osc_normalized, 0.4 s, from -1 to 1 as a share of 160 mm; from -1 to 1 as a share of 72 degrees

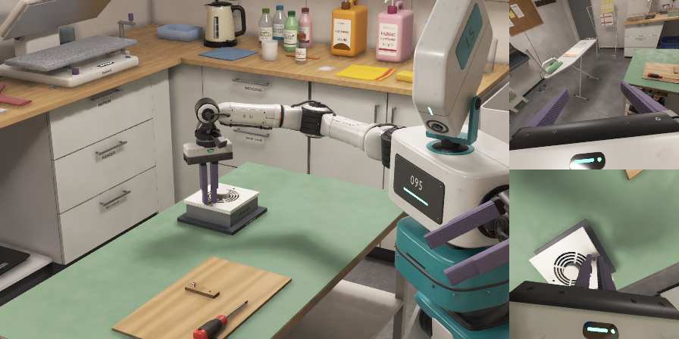R 433 -614 82, 0 0 -100, 100 0 0, 14. L 402 492 426, 85 -26 -46, -34 -94 -9, 128. Base. Camera 1040 1417 993, -32 -88 -36, -94 35 -1

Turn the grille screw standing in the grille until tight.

[-0.001, 0.000, -0.003, -0.006, 0.003, 0.261, 1.00, 0.000, 0.000, 0.000, 0.000, 0.000, 0.000, -1.00, 0.000, 0.000, 0.000]
